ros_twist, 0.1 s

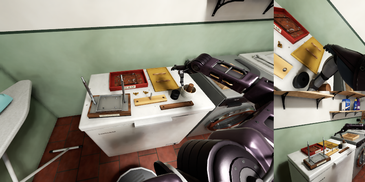R 421 -506 167, 6 -3 -100, 94 -34 7, 81, tips 12 -31 89, 18 110 90, 3 111 91, -10 111 88, -26 105 69. Base. Head -30 46. Camera 119 -44 571, 60 -34 -73, -50 -86 0

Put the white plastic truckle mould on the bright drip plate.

twist: {linear: {x: -0.098, y: -0.181, z: -0.131}, angular: {x: 0.05, y: 0.08, z: -0.01}}
gripper: {position: 0.081}
thumb: {thumb_x: 0.000, thumb_y: 0.000, thumb_z: 0.000}
index: {index_x: 0.000, index_y: 0.000, index_z: 0.000}
middle: {middle_x: 0.000, middle_y: 0.000, middle_z: 0.000}
ring: {ring_x: 0.000, ring_y: 0.000, ring_z: 0.000}
little: {little_x: 0.000, little_y: 0.000, little_z: 0.000}
cmd_vel: {linear: {x: 0.000, y: 0.000}, angular: {z: 0.00}}
head: {pan: 0.00, tilt: 0.00}
